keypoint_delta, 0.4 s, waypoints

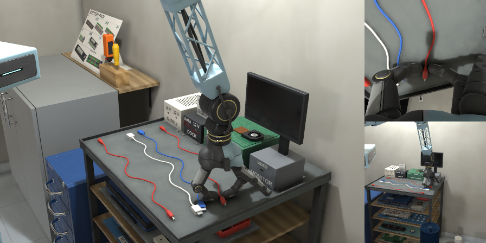R 106 673 987, 5 100 0, 97 -5 23, 13, tips 0 -19 157, 30 122 159, 0 17 160, -30 125 157. Base. Camera 676, 0 41 91, 100 0 0

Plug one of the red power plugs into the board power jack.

R500503499505499503497500501t500501501i500502498m500498500r500500500 B500500500
